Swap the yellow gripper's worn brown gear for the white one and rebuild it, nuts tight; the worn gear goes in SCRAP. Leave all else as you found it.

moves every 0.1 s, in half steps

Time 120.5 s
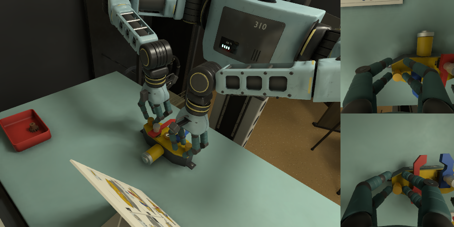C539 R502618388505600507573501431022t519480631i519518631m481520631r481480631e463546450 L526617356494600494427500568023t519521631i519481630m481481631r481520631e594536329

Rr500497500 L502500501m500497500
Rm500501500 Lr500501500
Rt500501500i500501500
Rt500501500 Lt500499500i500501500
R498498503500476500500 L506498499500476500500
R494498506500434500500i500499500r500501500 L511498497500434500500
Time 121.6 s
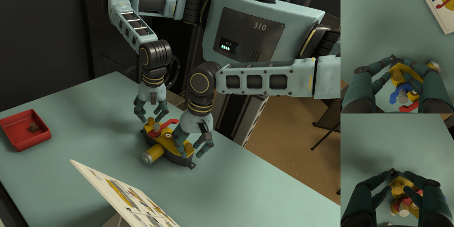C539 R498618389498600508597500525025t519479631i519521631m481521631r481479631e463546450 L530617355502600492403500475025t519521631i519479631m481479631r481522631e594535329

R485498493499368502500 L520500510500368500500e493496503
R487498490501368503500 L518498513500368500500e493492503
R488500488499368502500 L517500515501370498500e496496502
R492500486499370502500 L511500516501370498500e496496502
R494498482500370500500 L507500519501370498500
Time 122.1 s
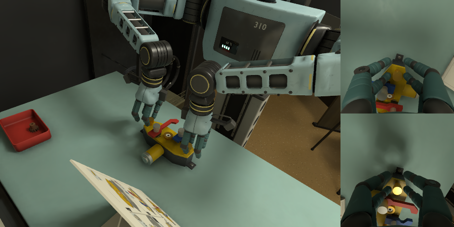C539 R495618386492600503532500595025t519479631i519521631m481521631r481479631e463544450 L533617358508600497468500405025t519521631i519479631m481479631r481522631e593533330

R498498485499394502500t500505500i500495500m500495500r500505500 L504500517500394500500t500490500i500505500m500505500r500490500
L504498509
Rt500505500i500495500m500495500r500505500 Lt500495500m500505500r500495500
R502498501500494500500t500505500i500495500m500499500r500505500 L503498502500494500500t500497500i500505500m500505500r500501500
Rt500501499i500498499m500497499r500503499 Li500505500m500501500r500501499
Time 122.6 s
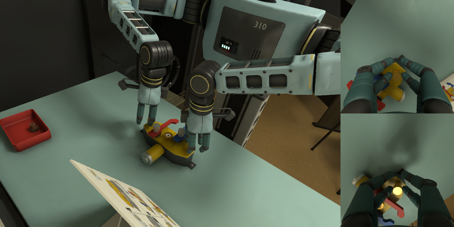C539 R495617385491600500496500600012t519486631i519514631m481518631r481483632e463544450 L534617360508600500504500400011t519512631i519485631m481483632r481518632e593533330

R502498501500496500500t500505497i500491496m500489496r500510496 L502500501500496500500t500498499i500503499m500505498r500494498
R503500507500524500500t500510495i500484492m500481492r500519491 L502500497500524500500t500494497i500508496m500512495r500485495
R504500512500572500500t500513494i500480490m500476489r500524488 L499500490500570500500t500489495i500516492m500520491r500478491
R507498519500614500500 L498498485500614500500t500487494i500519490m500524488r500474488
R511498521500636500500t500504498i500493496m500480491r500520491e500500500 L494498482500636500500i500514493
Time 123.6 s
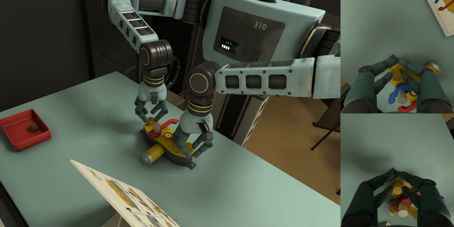C539 R499617389499600508600500508007t519487630i519510629m481516631r481484631e463545450 L529617355501600492400500492005t519510629i519489629m481483631r481516631e593535329

R523500498501646498500t500513494i500482491m500476489r500524488 L481500505499646502500t500490495i500515492m500522490r500477489e505508496
R519500495500628500500 L484498507499628502500t500488494i500518491m500525488r500474487e505508496
R515498495500594500500t500504498i500493497m500481491r500520491 L491498506500596500500t500492496i500513493e501506498
R509498496500560500500t500502499i500496498m500483492r500517492 L495498504500560500500t500495497i500509495m500522490r500478489
R507498497501534498500t500495501i500505501m500491496r500508496 L499498502500534500500t500504501i500499500m500512495r500489495
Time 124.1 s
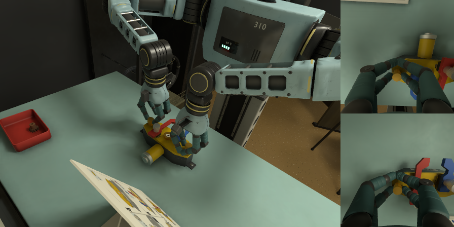C539 R502618389505600507577500436000t519492628i519504626m481516631r481485631e463546450 L526618356495600493423500564000t519506627i519494627m481484631r481515631e594536329

R502498501500494500500t500488503i500515504m500501500r500498500 L503498499499494502500t500514503i500487503m500500499r500501499
R494498506500442500500t500487503i500518504m500505500r500494500 L510498495500442500500t500516503i500483504m500495500r500506500
R489498507500400500500i500514504m500505501r500494501 L516498493500400500500t500512503m500495500r500506500
R484500507500378500500m500505500 L519498495500378500500i500492502m500495500r500505500
R483500504500370500500m500502500r500498500 L520500498500370500500m500498500r500502500e496496502
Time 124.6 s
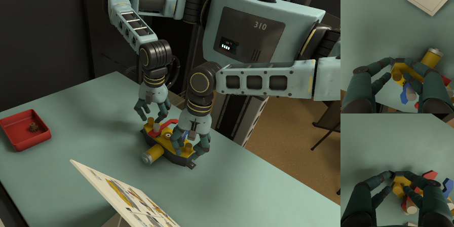C539 R500618389502600509599500486027t519478631i519521631m481521631r481479631e463546450 L528617355498600492401500514027t519522631i519478631m481478631r481522631e594535329

R483500501499370502500i500501500 L522500502500370500500e495492504
R483498497499370502500t500501500i500499500 L520500505500370500500t500499500m500501500e495492504
R485498493499370502500i500499500 L520498510500370500500i500501500
R487498490499370502500 L518500513500370500500
R488500488500370500500 L514500516501370498500
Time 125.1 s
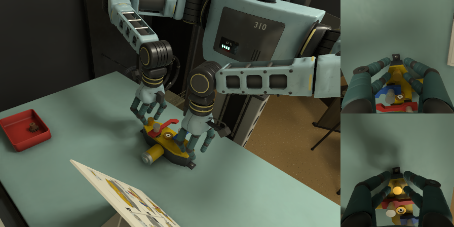C539 R496618388494600506567500575026t519479631i519521631m481522631r481478631e463545450 L532617357506600494433499425026t519521631i519479631m481479631r481522631e593534329

R492500486500370500500e501490498 L511500516501370498500
R496500483499370502500 L509498520501370498500e496494502
R498498487499394502500t500509500i500495500m500490500r500510500 L507498516500394500500t500494500i500510500m500509500r500490500
hold
Rt500505500i500495500m500495500r500505500 Lt500494500i500504500m500504500r500495500
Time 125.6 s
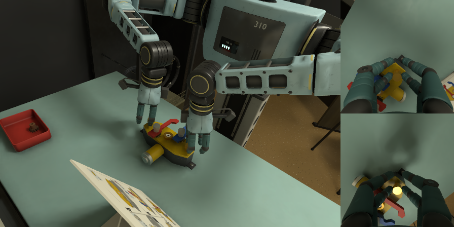C539 R495617385491600500498500600014t519487631i519517631m481517632r481483632e463543449 L534617360508600500502500400014t519516631i519486631m481483631r481517632e593533330

R502500501500494500500t500503500i500495500m500501500r500500499 Lt500496500i500501500m500501500
Rt500499500i500497500m500498499r500503499 L502500501500498500500t500496498i500505498m500507497r500492497
R502500501500496500500t500504499i500494498m500491497r500510497 L502500501500496500500t500492496i500514494m500516494r500484493
R502500504500524500500t500509496i500487494m500482493r500518493 L501500498500522500500t500487494i500521490m500524489r500476489
R504498512500570500500t500514494i500480490m500475489r500525489 L499500490500570500500t500489495i500518491m500525488r500475488
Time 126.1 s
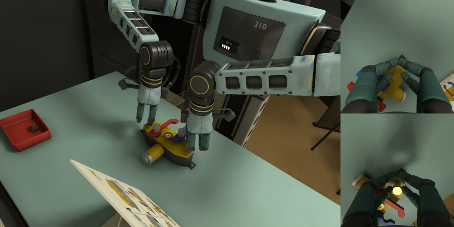C539 R495618385491600500504500600000t519493629i519507628m481516631r481484631e463543449 L534618359508600500497500400000t519508628i519496627m481484631r481515631e593533330

R506498518500614500500t500512494i500483491m500474488r500526488 L498498485500614500500t500495498i500508496m500520491r500479491
R509498520500636500500t500506497i500491495m500478490r500522490 L494498482500636500500t500502501i500498501m500511496r500489496
R513498517500642500500t500499500i500501500m500488495r500512495 L489498484500644500500t500506502i500492503m500505499r500495499
R517498515500644500500t500494502i500507502m500494498r500506498 L487500487499644502500r500495498e500502500
R520498510500646500500i500507502m500494498 L485500491499644502500t500501500i500498500m500509497r500491497
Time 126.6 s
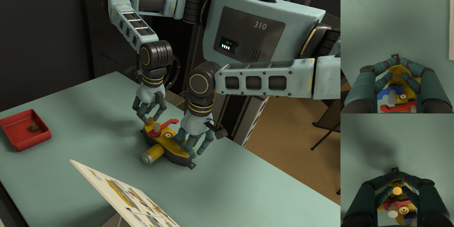C539 R497618389495600507587500550002t519491629i519509628m481516631r481484631e462545450 L531617356504600493413500450006t519513630i519490629m481483632r481516631e593535329

R522498506500646500500t500499501i500502501m500490497r500510497e500504500 L482500496499644502500t500493497i500510495m500518492r500482492
R522500502501644498500t500507497i500490496m500481492r500519492e500502500 L481500500499646502500t500488495i500518491m500525488r500475488
R522500499501644498500t500512494i500482491m500474487r500526488e501502498 L481498505499646502500t500490495e501506498
R519498495501626498500t500511495 L484498507499628502500t500496498i500507496m500520491r500479491e502504497
R515498495501596498500t500505497i500492495m500478490r500521490 L490498505500594500500t500502501i500497501m500510496r500489496e498500499
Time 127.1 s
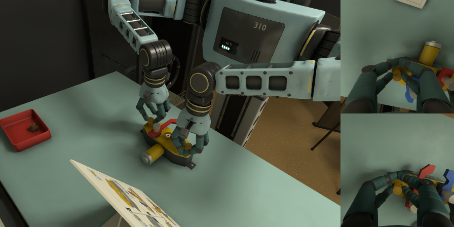C539 R501618389504600508587500451000t519494628i519505627m481516631r481485631e462546450 L527618356496600493413500550000t519508628i519496626m481484631r481515631e594536329

R509498496500560500500t500503499i500495497m500480492r500519492 L495498504500560500500t500504501i500496501m500509496r500490496e501502498
R506498499500534500500t500495501i500504501m500490496r500509496 L498498503500534500500t500507502i500490503m500504498r500496498
R504498500500516500500t500486503i500514503m500501499r500498499 Lt500511503i500486504m500497500r500503500
R503498502500508500500t500484503i500516504m500505500r500494500 L502500501499506502500t500510502i500485503m500495500r500505500
Rt500489502m500505499r500494500 Li500490502m500495500r500505500
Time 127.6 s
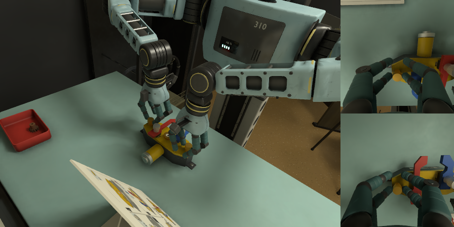C539 R502618388506600507574500433021t519480631i519518630m481519631r481481631e462546450 L526618356494600493426500567022t519520631i519482630m481481631r481519631e594536329

R502500501m500504500
Rm500502500r500498500 L502498501500500500500t501500500i500499501m500499500r500501500
Ri500501500 Lt500499500
Rr500501500
R498498503500476500500t500501500i500499500 L506498499500476500500
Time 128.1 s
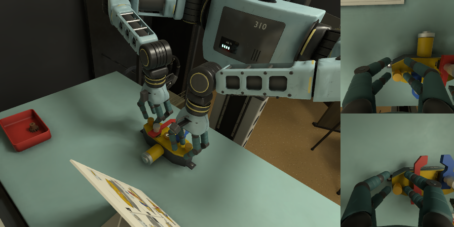C539 R502618388506600507574500433028t519478631i519522631m481521631r481479631e462546450 L526617356494600493425500567025t519521631i519479631m481479631r481521631e594536329

R494498506500434500500 L511498497500436500500
R489498507500398500500 L517498496500398500500
R486500508500378500500 L519500495500378500500
R483500504500372500500 L520500498500372500500e495494504
R483500501499370502500 L521500501500372500500e495492504
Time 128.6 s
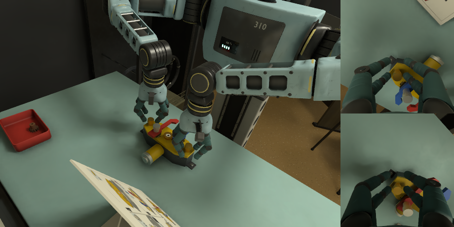C539 R499618389500600509600500506026t519479631i519521631m481521631r481479631e462546450 L529618355500600491400500494025t519521631i519479631m481479631r481521631e594535329

R483498497499370502500 L520498505500372500500e495492504
R485498493499370502500 L520498510501370498500e496496502
R486498489500370500500 L518498513501370498500e496498502
R490498486500372500500 L515500514501370498500e496498502
R491498485499372502500 L511500516498372499500
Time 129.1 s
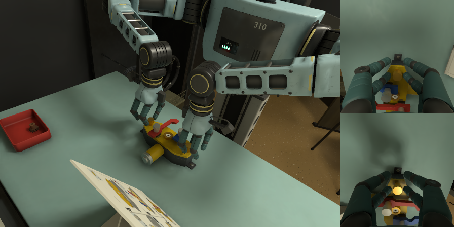C539 R496618387493600505559499581026t519479631i519521631m481521631r481479631e463546450 L533617357507600495441500419025t519521631i519479631m481479631r481521631e593534329

R496498483499370502500e500488500 L509500520500372500500
R498500487499396502500t500509500i500491500m500495500r500505500 L506498518500396500500t500495500i500506500m500510500r500495500
R500500493500440500500 L504498509
Rt500505500i500496500m500495500r500505500 Lt500495500i500506500m500505500r500495500
R502498501500494500500t500503500i500496500m500495500r500502500 L502500501500494500500t500495500i500506500m500499500r500499500
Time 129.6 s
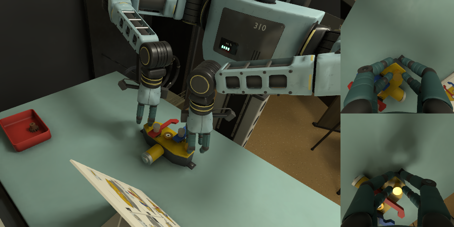C539 R495618385491600500497500600011t519487631i519514631m481518631r481483631e463544449 L534617360508600500502500400014t519515631i519485632m481483632r481518632e593533330

R502498501t500503499i500496498m500495498r500505498 L502500501500496500500t500497499i500506498m500507498r500494498
R502498501499496502500t500512495i500482492m500481492r500519492 Lt500489495i500518491m500522490r500480491
R502500504500522500500t500520489i500470482m500468482r500533482 L502500497500522500500t500481489i500530481m500536480r500466481
R504498512500570500500t500522487i500468477m500462475r500539475 L499500490500570500500t500478487i500532476m500541472r500461474
R507498519500614500500t500516490i500476483m500466479r500535479 L496498483500612500500t500484491i500523484m500537476r500464478
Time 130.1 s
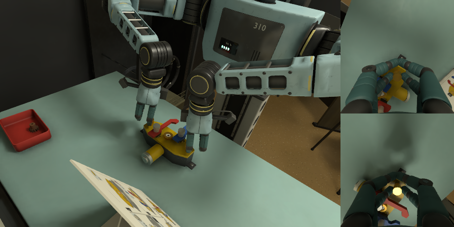C539 R495618386491600502520500598000t519494628i519504627m481515631r481485631e463544450 L533618359509600499480500402000t519507627i519497626m481485631r481515631e593534330

R512498519500636500500t500509494i500485490m500474486r500526486 L493498481500636500500t500492495i500514491m500530484r500472485e498502499
R516498517500642500500t500503498i500494496m500483492r500518492 L489498484500642500500t500498498i500505496m500521490r500481491e498500499
R519498514500644500500t500496501i500504501m500493497r500508497 L487498487499644502500t500504501i500496501m500512495r500490496e498504499
R521498511501644498500t500493503i500508503m500497499r500503499 L485498491499644502500t500508503i500490503m500506498r500496499e501504498
R522498506501644498500t500494502r500504499 L483498494499644502500e501506498
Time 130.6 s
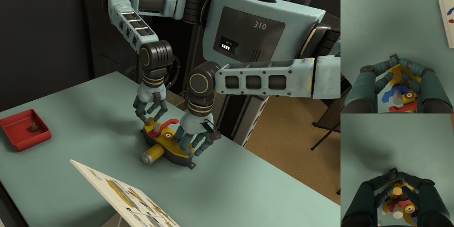C539 R498618389497600508595500530004t519489629i519509628m481517631r481483631e463546450 L530617355503600492404500471005t519513629i519492628m481484631r481517631e593535329

R522498502501644498500t500502499i500498499m500489496r500512496 L480500497500644500500t500499500i500501500m500514495r500488496e501506498
R523500498500644500500t500516492i500479487m500472485r500528485 L482500503500644500500t500485493i500521489m500530484r500471485e501508498
R520500494500626500500t500525485i500466474m500459472r500540472 L482500506502626501500t500475485i500534475m500542470r500459471
R514498492500594500500m500458471r500541471 L489498507501594503500t500479487i500529477m500543468r500458470
R509498494500560500500t500516490i500476482m500462475r500537475 L494498506501560503500t500484490i500523482m500539473r500462474
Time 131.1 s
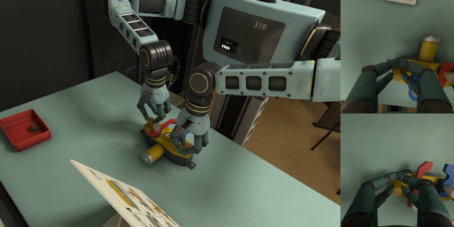C539 R502618389505600508582501443000t519494627i519503625m481515630r481485630e462547450 L526618356495600493419500558000t519507627i519498625m481486631r481515631e594536329

R505498496498534499500t500503497i500492494m500477488r500522488 L498498503499534502500t500497498i500507495m500524487r500477488
R498498499498494499500t500487504i500513504m500498499r500502499 L503498499500492500500t500511503i500486504m500502498r500497498
R492498505498438499500t500482505i500522506m500506501r500494501 L509498496500438500500t500517504i500477506m500493500r500505500
R486498508500394500500t500484504i500520506m500506501r500494501e500494496 L516498493500394500500i500479506m500493500r500506501
R482498506499370502500t500492501i500512503m500506500r500494500e502490497 L521498496500370500500t500508502i500487503m500493500r500505501
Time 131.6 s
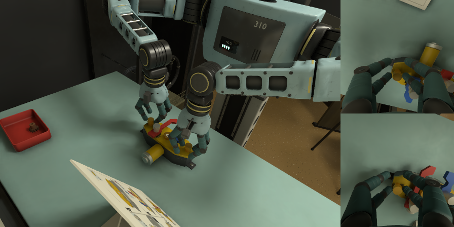C539 R500618389503600508596500471029t519477631i519521631m481520631r481480631e462547450 L528617355497600492404500530028t519523631i519479630m481480631r481520631e594536329

R485500505499388502500t500505500i500498501m500501500r500499500e500490496 L520500498500390500500t500492501i500503501m500499500r500501500e495494504
Rt500502499i500497499m500494498r500506498 Lt500491500i500509500m500501500
Rt500511496i500482493m500478493r500522493 Lt500493500i500507500m500501500
Rt500503500i500497500m500496500r500504500 L502500501500494500500t500495497i500510496m500515496r500484496
R502498501500498500500t500506501i500499501m500503501r500497501 L502500501500496500500t500497500i500503500m500505500r500496500
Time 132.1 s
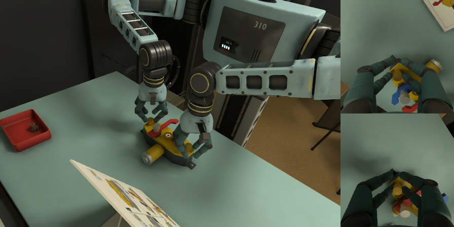C539 R499618390499600508600500509013t519484630i519513629m481517631r481484630e462546450 L529618355501600492400500491010t519514630i519487629m481484630r481517630e594535329

R502498501500496500500t500499502i500503503 L502498501500496500500i500502501m500504501r500501501
R504500500500522500500t500502501i500499502 L499498502500522500500t500495498i500509497m500512496r500488495
R513500498500570500500t500503500 L492500502500570500500t500483491i500525486m500528485r500471485
R515498498500592500500t500503499i500496499m500495499r500505499 L487500502500592500500t500475484i500536472m500540471r500458471
R514498499500578500500t500514493i500479489m500476490r500523490 L489498503500578500500t500481488i500529477
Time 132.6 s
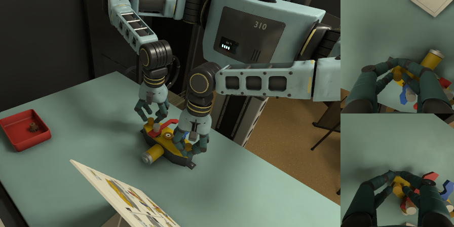C539 R500618389502600508596500473008t519488630i519512631m481517631r481483631e462547450 L528618355498600492404500527000t519506627i519497626m481486630r481515630e594536329

R509500501500546500500t500501500i500498500m500496500r500504500 L495498504500548500500t500487492i500521485m500533479r500466479
R504500500500522500500t500503499i500494498m500492497r500509497 Lt500493496i500512491m500525486r500474486
Rt500504498i500491496m500485494r500515494 Lt500500499i500504497m500516492r500483492
Rt500507497i500489494m500484493r500517493 L502498501t500506502i500494502m500507497r500492497
Rt500509496i500485492m500478490r500522490 Lt500509503i500489504m500501499r500498499
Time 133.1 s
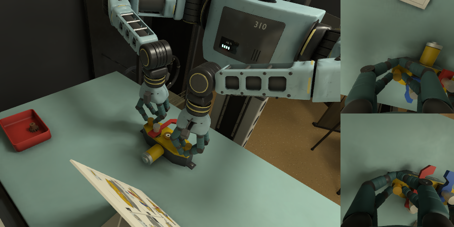C539 R501618389503600508591500460000t519493628i519504628m481516630r481484630e462547450 L527618355497600492408500540000t519509627i519496626m481485630r481516630e594536329

Rt500503499i500495497m500488495r500512495
Rt500496502i500505502m500498499r500502499 Lt500493497i500508495m500518492r500481492
Rt500495502 Lt500479489i500528482m500534480r500466480
Lt500475485i500534474m500540472r500460472
Rt500501499i500499499m500493498r500507498 Lt500484490i500524482m500538474r500462474
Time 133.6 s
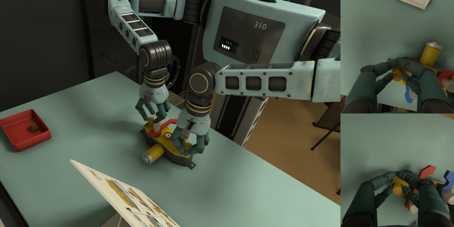C539 R501618389503600508592500460004t519488630i519508629m481517630r481484630e462547450 L527618355497600492408500540000t519507626i519497624m481486630r481515630e594536329

Rt500513493i500481489m500476489r500524489 Lt500490495i500516490m500531482r500469482
Rt500523486i500468477m500463477r500537477 Lt500496499i500507496m500523489r500477489
Rt500521486i500470476m500461473r500539473 Lt500502501i500499500m500514494r500485494
Rt500514492i500479485m500468481r500531481 Lt500508503i500489504m500504498r500495498
Rt500508496i500487492m500476488r500523488 Lt500510503i500487505m500501499r500498499
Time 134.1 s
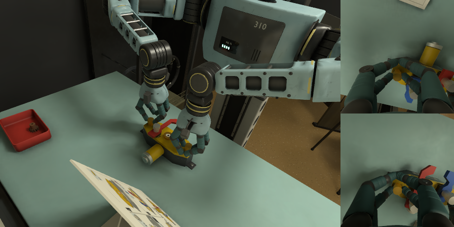C539 R501618389503600508592500460000t519493627i519503626m481515630r481485630e462547450 L527618355497600492408500540004t519512628i519492626m481484630r481516630e594536329

Rt500501499i500496497m500485494r500514494 Lt500503501i500495502m500507497r500492497
R503498502500510500500t500495502i500506502m500495498r500505498 L501500503499510502500t500487494i500517491m500525488r500475488
R506498499500528500500t500493503i500509503m500498500r500502500 L498500503499530502500t500475486i500533477m500538475r500461475
R507498500500534500500t500495502m500497499r500502499 L498498503500536500500t500478487i500531477m500539473r500460472
R506498499500526500500t500508496i500489494m500481492r500519492 L498498503500526500500t500486492i500521485m500536476r500463476
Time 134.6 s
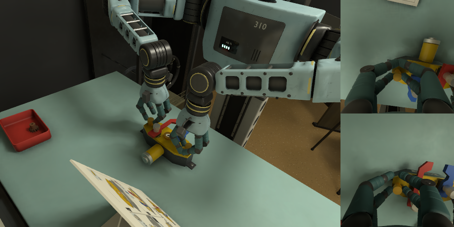C539 R502618389504600507585500447008t519487630i519511629m481517631r481484631e462547450 L527618356496600493415500553000t519507626i519497623m481485630r481515630e594536329

Rt500521488i500471481m500465480r500534480 Lt500492496i500513492m500529484r500470483
Rt500525484i500466473m500459471r500541471 Lt500498499i500505497m500521490r500478489
Rt500518490i500475481m500462475r500537475 Lt500504502i500496502m500512495r500487495
Rt500511494i500483488m500470482r500530482 Lt500510504i500487505m500502499r500497499
Rt500505497i500491494m500478489r500522489 Lt500509504i500487506m500502500r500498500
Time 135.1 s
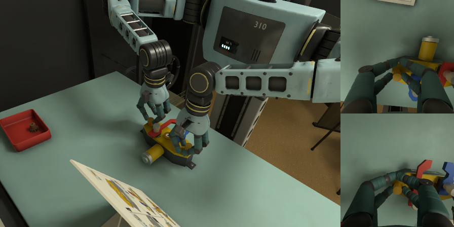C539 R502618389505600507583500445000t519493627i519503625m481515630r481485630e462547450 L526617356495600493417500555007t519514629i519491627m481483630r481516630e594536329

Rt500499501i500500499m500487495r500513495 Lt500501501i500498502m500510497r500490497
Rt500493503i500509504m500497499r500503499 Lt500485493i500520490m500527487r500473487
Rt500492503i500510504m500498499r500502499 Lt500474485i500535475m500540473r500461473
Rt500499500i500501500m500490496r500510496 L502500504t500478487i500530477m500540472r500460472
Rt500515493i500480489m500473486r500527486 Lt500485491i500521484m500537475r500463475
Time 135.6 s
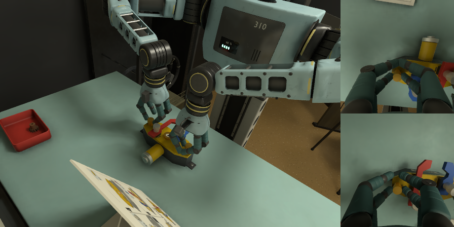C539 R502618389505600507583500445008t519486629i519510628m481517631r481483630e462547450 L526618356495600493417500556000t519507626i519498624m481485630r481515630e594536329

Rt500526485i500466475m500460473r500540473 Lt500491496i500513492m500530483r500470483
Rm500460472r500540472 Lt500498499i500505497m500522489r500479489
Rt500514491i500480485m500466479r500534479 Lt500504502i500496502m500513495r500488495
Rt500508496i500488493m500474487r500526487 Lt500510504i500487505m500503499r500498499
Rt500502499i500496498m500483492r500518492 Li500487505m500502499r500498499
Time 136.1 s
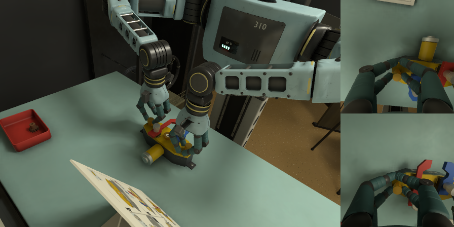C539 R502618389505600507583500445000t519492627i519503625m481515630r481485630e462547450 L526617356495600493417500556007t519514629i519491627m481483630r481516630e594536329

Rt500496502i500506502m500492497r500508497 Lt500499500i500499500m500512496r500489496
Rt500492503i500511504m500498499r500502499 Lt500484492i500521488m500528485r500472485
Rt500493503i500510504 Lt500474484i500536474m500541472r500460472
Rt500506498i500493497m500483493r500517493 Lt500480488i500529479
Rt500520490i500473484m500467482r500533482 Lt500488494i500518488m500534479r500466479
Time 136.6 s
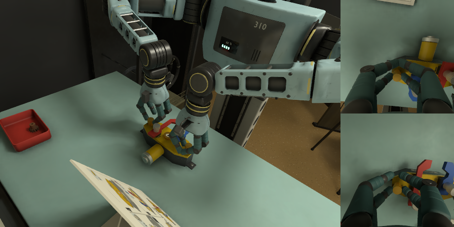C539 R502618388505600507583500445001t519490628i519507627m481516630r481484630e462547450 L526618356495600493417500556000t519507625i519498623m481485630r481515630e594536329

Rt500526484i500465474m500460472r500541472 Lt500492496i500512493m500529484r500472484
R502498504500496500500t500514491i500479484m500466480r500534480 L503498502500498500500t500497498i500506496m500524488r500477488
R502498504500492500500t500497500i500500499m500485494r500515494 L503498502500494500500t500508503i500491504m500509497r500492497
R502498504500490500500t500483504i500521505m500504500r500496500 L503498502500490500500t500518505i500477507m500495501r500505501
R501498503500490500500t500480505i500525507m500508501r500492501 L503498502500488500500t500518505i500476507m500492501r500508501
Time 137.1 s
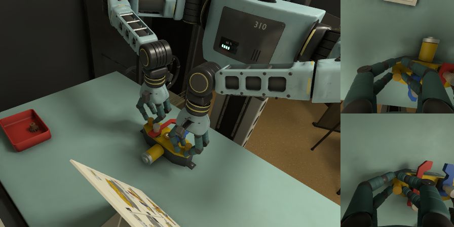C539 R502618389504600507586500448011t519484629i519511627m481517630r481483630e462547450 L526617356496600493415500552018t519519630i519485628m481482631r481517630e594536329

R500490504500484500500t500485504i500521506m500509501r500491501 L504490500500482500500t500512503i500483504m500492501r500508501
R498478503500476500500t500494502 L506478499500476500500t500504501
R496462502500460500500t500499500i500503501m500502500r500497500e501478498 L507462500500460500500t500499500i500498500m500498500r500502500
R496450500499440502500t500501500r500501500 L509450501502440501500i500500501
R493456496497416501500t500502500i500499500m500499500r500501500 L510456506503416499500i500501501m500501500
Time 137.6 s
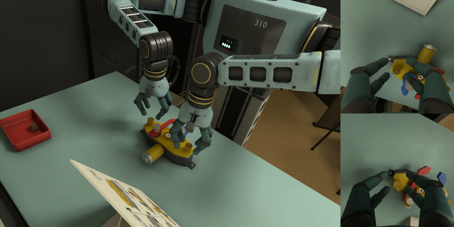C539 R501611389502600508597500475036t519474631i519526631m481524631r481476631e462544451 L528611356497600492403499525035t519525631i519474631m481476631r481523631e595533329

R494472491494398501500t500502500 L513472510506398499500t500499500i500502500
R491486485493386500500i500498500 L510486518507386500500t500499500e495490509
R492494479491380499500e503498495 L510494522509380501500t500499500e497488508
R492498474492378497500t500501500 L509498527508378503500t500499500i500501500
R496498472492376497500 L510498530507376504500
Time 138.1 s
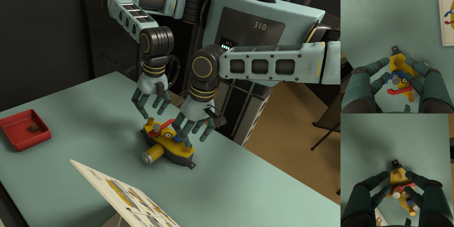C539 R498609385499600503581499558032t519476631i519524631m481523631r481477631e463543450 L530608360501600498418500442032t519524631i519476631m481477631r481523631e595530330

R497498470493376496500t500501500i500499500 L508498533507376504500t500499500i500501500
R499498467494376494500 L506498536506376506500
R501498463495376492500 L500498538503376507500
R504500463496376491500 L498500541502376508500
R509500463498378492500e510504464 L494500541502378508500e478476520
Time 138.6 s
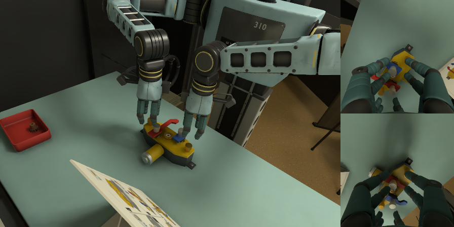C539 R498609377504600501501499600030t519477631i519523631m481523631r481477631e464545446 L530608368497600499498499400030t519523631i519476631m481477631r481523631e593527331

R513500463498380492500e516504456 L492500540499380509500
R514500469499398494500e515502460 L492500532499396506500
R513498475500420496500 L493498526499420506500
R508498486499452497500 L495498516500452504500
R506498494498476499500 L499498509
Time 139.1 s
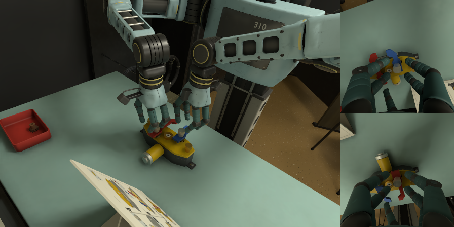C539 R501608371507600505442500581030t519477631i519523631m481523631r481477631e467545438 L527608374494600495558500418030t519523631i519476631m481477631r481523631e588522336

L501500503500492500500
hold
L502500501
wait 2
R500504500 L503504502
R500510500502502501500 L504510500502502501500
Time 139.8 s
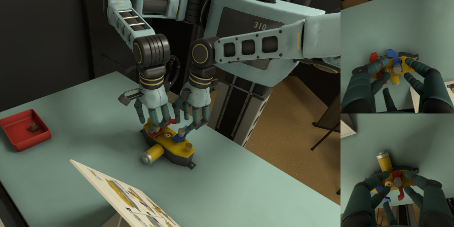C539 R501609371506600504441500580030t519477631i519523631m481523631r481477631e467546438 L527609374494600495559500419030t519523631i519476631m481477631r481523631e588522337

R500518500 L504518500
R502522501 L503522499
R502524501 L502524501
R502522501t500507500i500494500m500494500r500506500 L501522503t500494500i500505500m500506500r500495500
R501516503500502500500t500505499i500496499m500496499r500505499 L502516501499502502500t500488500i500511500m500512500r500489500
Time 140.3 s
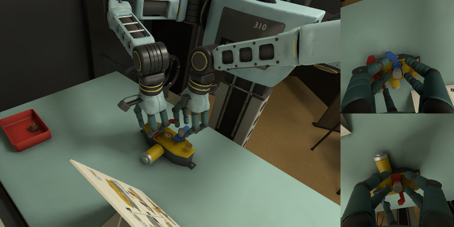C539 R500614371506600505441499581028t519478632i519522631m481522631r481478631e467548438 L528613374494600496559501419028t519522631i519477631m481478631r481522631e587524336

R501508503500504500500t500513495i500481493m500481493r500519493 L502508501499504502500t500492500i500511500r500489500
Rt500506500i500495500m500495500r500505500 Lt500492497i500512496m500512496r500488496
Rt500502501m500503501r500498501 L502500501500500500500t500486492i500523488m500525486r500475487
R502498501500498500500t500500502i500502503r500497501 Lt500478486i500532478m500538474r500462475
R502500501500504500500t500503499i500496499m500494498r500507498 L502500501500504500500t500480487i500528479m500540471r500460472
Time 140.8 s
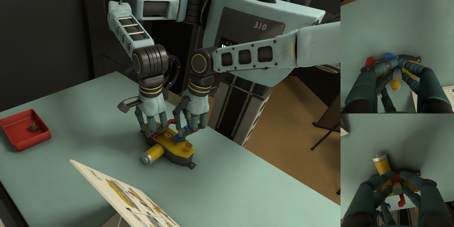C539 R500615371506600505442499582011t519486631i519514631m481519631r481482631e467548438 L528614374493600496558501418000t519507627i519496626m481485631r481516631e586525336

R500500507499542502500t500515493i500478489m500475489r500525489 L506498494500542500500t500488493i500518488m500533479r500467480
R498498515499586502500t500524486i500465477m500461477r500539477 L507498488500584500500t500495497i500509494m500525486r500475487
R496498521500616500500t500523485i500467474m500458471r500541471 L509498482500616500500t500501500i500500499m500517492r500484493
R498498522500622500500t500515491i500477484m500465479r500535479 L505498480499624502500t500507502i500491503m500507497r500494497
R501498517500598500500t500509495i500485491m500473486r500527486 L502500485499600502500t500509504i500487505m500503499r500498499
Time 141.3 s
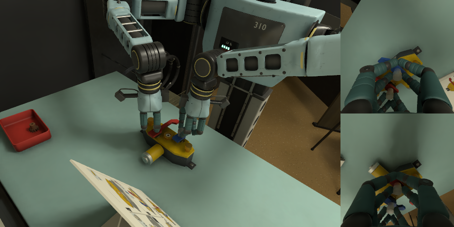C539 R500615374508600500498500600000t519494627i519504627m481516630r481485630e465548443 L528614371492600501502501400000t519509627i519494626m481484631r481517631e591528332

R503498511500568500500t500505497i500490494m500477490r500523489 L502498489499568502500t500508503i500489504
R503498507501538498500t500500499i500497497m500483493r500517493 L503500495498538499500t500505502i500492502m500502499r500498499
R502498504501516498500t500490502i500510502m500495498r500504498 L501500498498516499500t500505501i500494502m500498500r500501500
R502498497500476500500t500484503i500519504m500504500r500495500e504494490 L501500506500476500500t500506501i500494501m500496500r500503500e490490508
R501498491500436500500i500518505m500505501r500494501 L502498513500436500500i500495501m500496500
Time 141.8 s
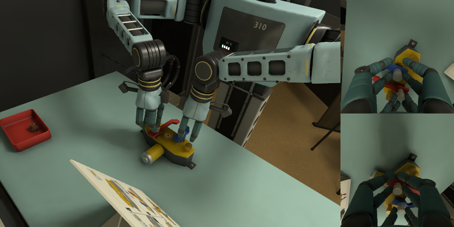C539 R500615375508600498525500597010t519485629i519511628m481518630r481483631e464548445 L528614370492600502475500403022t519520631i519481630m481482631r481519631e592529331

R502498485500410500500t500492502m500505501 L504498517500408500500t500502500m500497500
R503500483500400500500i500505501 L503498518500398500500i500499500
R506500483500398500500t500500501i500501500m500501500r500499500 L498500518500396500500
R507500485499402502500t500504500i500495500m500495500r500506500 L497500517500404500500t500495500i500505500m500505500r500495500
R505498491499434502500t500511500i500490500 L497500512500434500500t500490500i500510500m500505500r500491500
